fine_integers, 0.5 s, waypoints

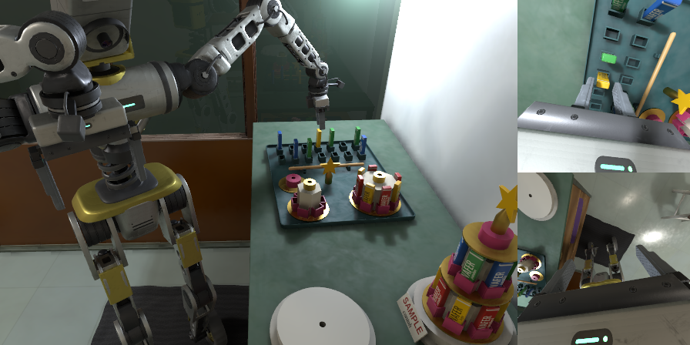R 389 -108 1220, 0 0 -100, 0 -100 0, 110. L 20 715 941, 7 12 -99, 86 -51 0, 35. Base. Camera 887 -159 1525, -69 47 -55, 57 82 -2
38863,-10804,121983,-31408,14,10,11000,1953,71487,94086,-26651,-15106,-1855,3460,0,0,0

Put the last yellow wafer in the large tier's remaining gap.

38860,-10802,121985,-31411,12,6,11000,1864,71370,91332,-26635,-15134,-1839,3459,-3,3,1
